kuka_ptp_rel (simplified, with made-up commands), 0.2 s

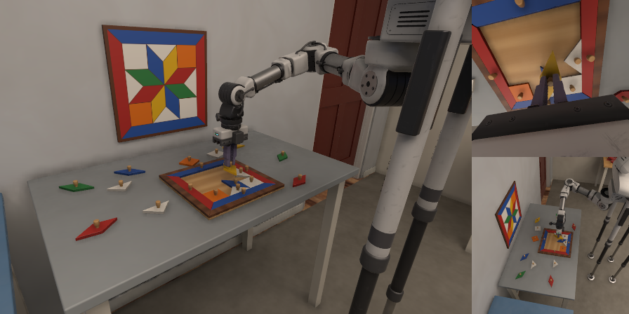R joints 29 98 -105 121 -91 73 89, 602 200 82, 1 0 -100, 3 -100 0, 12. Torso joints 646. Base. Camera -56 736 449, 70 -60 -38, -64 -77 3

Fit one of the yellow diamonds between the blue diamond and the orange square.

PTP_REL {A1 -5.24, A2 -1.07, A3 -0.99, A4 -0.12, A5 -1.67, A6 0.06, A7 9.64}
GRIP(0.0)
